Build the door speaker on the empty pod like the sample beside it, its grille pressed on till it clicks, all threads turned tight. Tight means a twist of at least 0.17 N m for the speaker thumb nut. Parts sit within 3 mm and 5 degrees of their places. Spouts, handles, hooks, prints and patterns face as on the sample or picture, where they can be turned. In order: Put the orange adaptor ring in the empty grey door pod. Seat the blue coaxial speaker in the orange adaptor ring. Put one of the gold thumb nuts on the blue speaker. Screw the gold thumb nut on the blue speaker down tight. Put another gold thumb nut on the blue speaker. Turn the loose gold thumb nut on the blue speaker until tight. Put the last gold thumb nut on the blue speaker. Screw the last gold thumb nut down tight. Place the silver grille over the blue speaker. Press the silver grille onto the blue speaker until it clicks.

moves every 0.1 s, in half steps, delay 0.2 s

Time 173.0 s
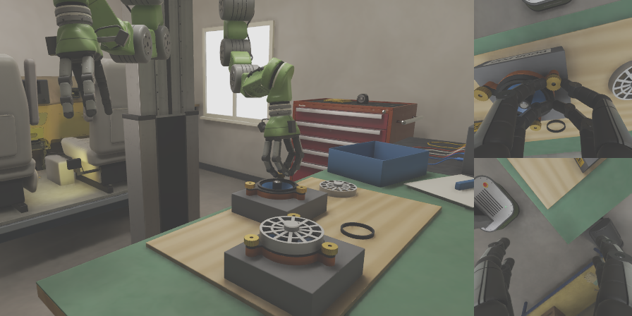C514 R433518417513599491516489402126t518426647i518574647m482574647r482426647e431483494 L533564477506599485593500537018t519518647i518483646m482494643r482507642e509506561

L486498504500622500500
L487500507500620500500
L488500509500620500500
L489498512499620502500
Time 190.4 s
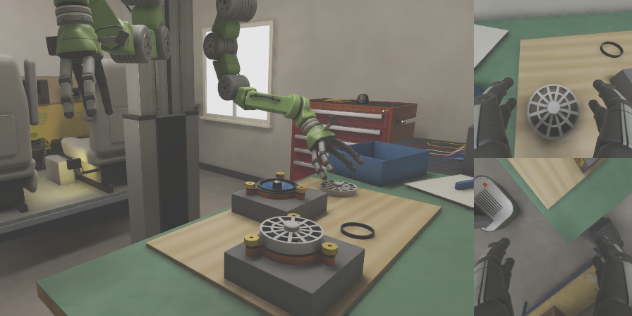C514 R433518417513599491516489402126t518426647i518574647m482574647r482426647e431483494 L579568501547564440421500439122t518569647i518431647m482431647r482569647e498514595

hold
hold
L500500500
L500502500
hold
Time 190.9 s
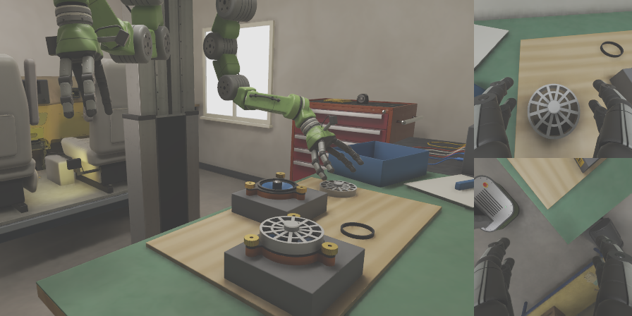C514 R433518417513599491516489402126t518426647i518574647m482574647r482426647e431483494 L579568501547564440421501439122t518569647i518431647m482431647r482569647e498514595

hold
hold
L497508501e501488498
L497518501
L497526501497500501500
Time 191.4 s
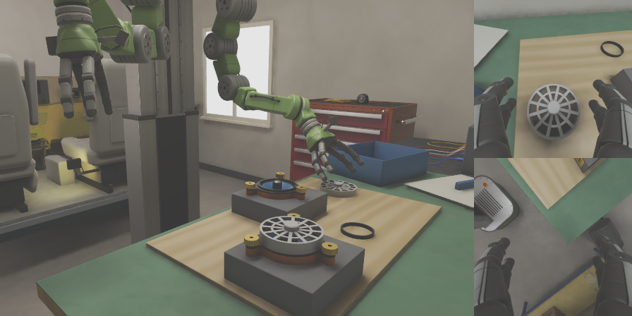C514 R433518417513599491516489402126t518426647i518574647m482574647r482426647e431483494 L579569501547564440421501439122t518569647i518431647m482431647r482569647e498514595

L498530504
L499526502
L499522502
L499518502
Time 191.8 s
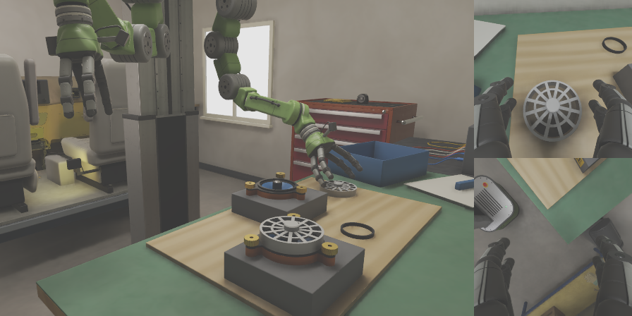C514 R433518417513599491517489402126t518426647i518574647m482574647r482426647e431482494 L578574501547564439421500439122t518569647i518431647m482431647r482569647e499514594

L499512502
L499506502
L498504504
hold
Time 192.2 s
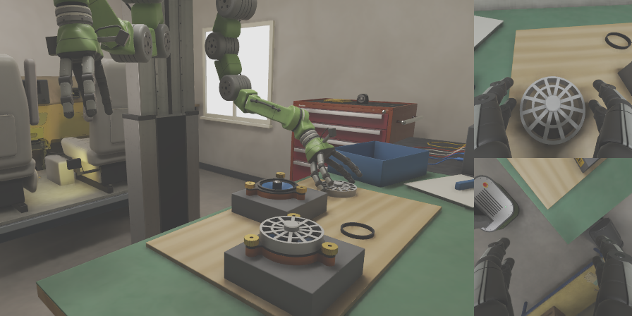C514 R433518417513599491516489402126t518426647i518574647m482574647r482426647e431482494 L578578501547564439421500439122t518569647i518431647m482431647r482569647e500514593

hold
L501500503t500498500i500502500m500502500r500498500
L501502503t500492500i500508500m500508500r500492500
Lt500489500i500511500m500511500r500489500
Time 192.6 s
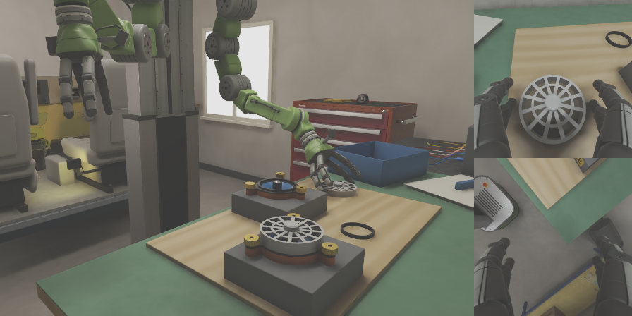C514 R433518417513599491516489402126t518426647i518574647m482574647r482426647e431482494 L578578501547564439421500439121t518569647i518432647m482432647r482568647e500514593

Lt500494500i500501500m500501500r500499500
Lt500490501i500517502m500517502r500483502
Lt500474501i500542499m500543499r500457499
Lt500455495i500568485m500569485r500431485
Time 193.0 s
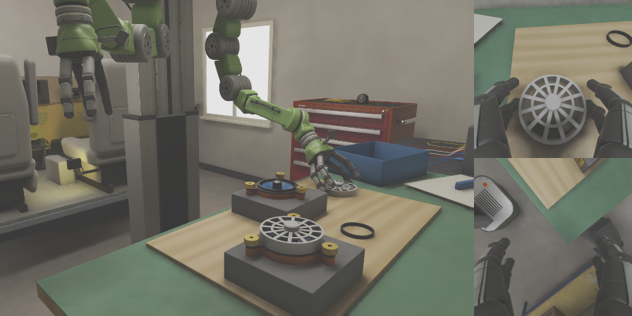C514 R433518417513599491516489402126t518426647i518574647m482574647r482426647e431482494 L578579501547564439421500439103t518559647i518440648m482439647r482561647e500514593

Lt500457491i500561478m500572479r500427479
Lt500522499i500468500m500501499r500498499
Lt500538502m500501498r500498498
Lm500501498
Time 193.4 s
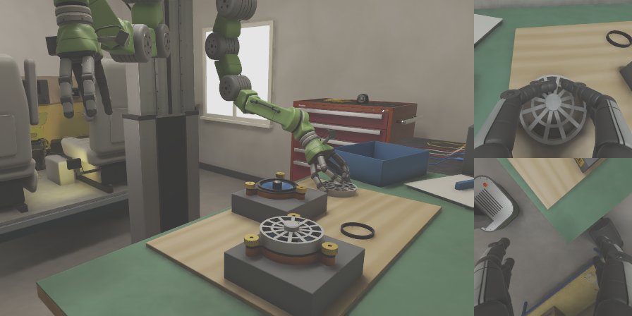C514 R433518417513599491516489402126t518426647i518574647m482574647r482426647e431482494 L578579501547564439421500439004t518519644i518499637m482442648r482559648e500514593

hold
Lm500504500r500495500
Li500497499m500505500
Lr500494500
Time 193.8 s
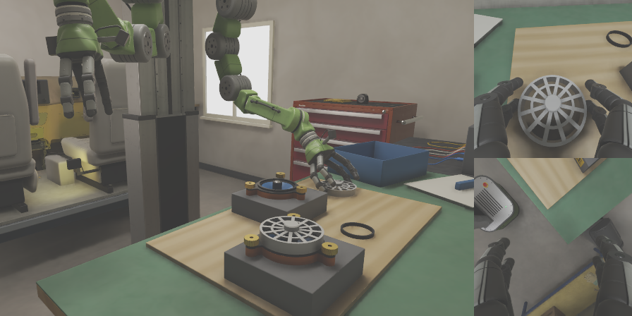C514 R433518417513599491516489402126t518426647i518574647m482574647r482426647e431482494 L578579501547564439421500439096t518557646i518444647m482440645r482560645e500514593

L500492500m500506501r500494501
L500476500m500507502
L497454501500502500500r500493502
L492432498m500508502
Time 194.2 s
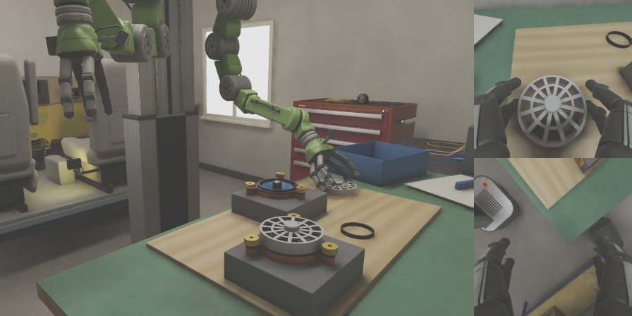C514 R433518417513599491516489402126t518426647i518574647m482574647r482426647e431482494 L579577500547564439421500439098t518557646i518443647m482440645r482559645e499514593

L483416489500506500500m500508502r500492502
L464410474500514500500m500509501
L445420459500524500500m500509501r500491501
L424444443500530500500r500490501
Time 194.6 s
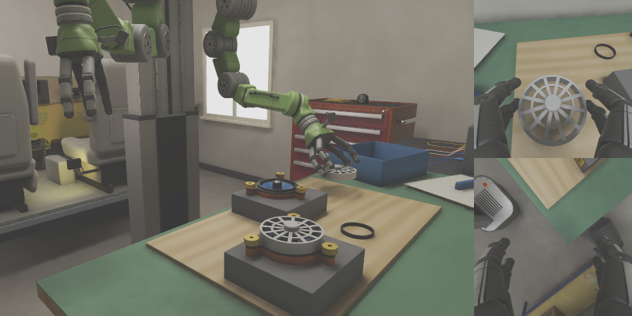C514 R433518417513599491516489402126t518426647i518574647m482574647r482426647e431482494 L573559497542564436417500445098t518557646i518443647m482441646r482560646e498511596

L412470432500536500500m500510501
L405488428500538500500r500489501
L404496426500540500500
L403500427499540502500m500511502r500488501
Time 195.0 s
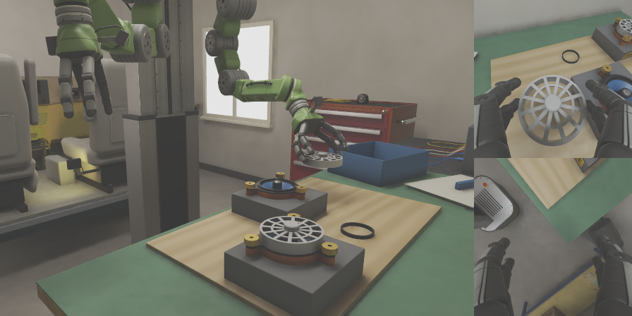C514 R433518417513599491516489402126t518426647i518574647m482574647r482426647e431482494 L557553484529564429407501463098t518557646i518443647m482441646r482559646e499510594

L407502432499538502500
L415504438499534502500m500512502
L426506447500530500500r500488501
L440508456500526500500m500513501r500487501
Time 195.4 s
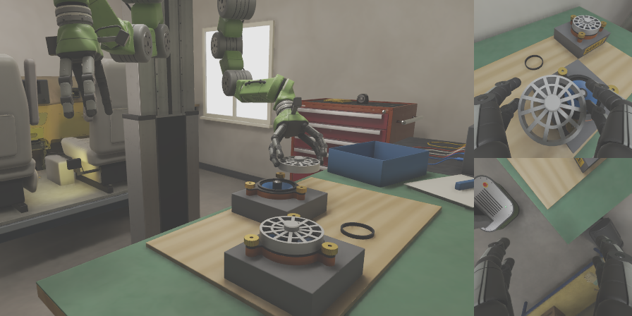C514 R433518417513599491516489402126t518426647i518574647m482574647r482426647e431482494 L538554470510565424401501488098t518557646i518443647m482441647r482559646e502510588

L454512468499520502500
L470516479499512502500m500514501r500486502
L482516491499506502500m500514501
hold
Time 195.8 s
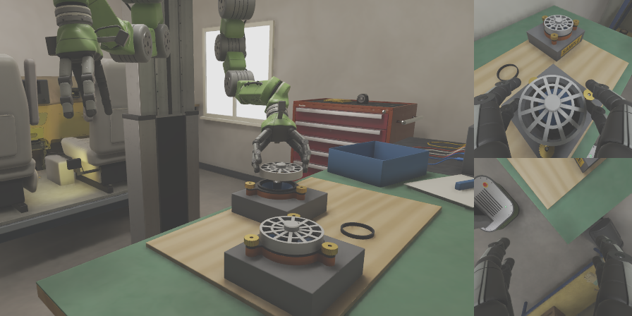C514 R433518417513599491516489402126t518426647i518574647m482574647r482426647e431482494 L528556462499565424400500502098t518557646i518443647m482441646r482559646e503510583

Lm500515501r500485501
L501498503r500484501
Lm500515501
L501500503
L502504501500502500500m500516501r500483501
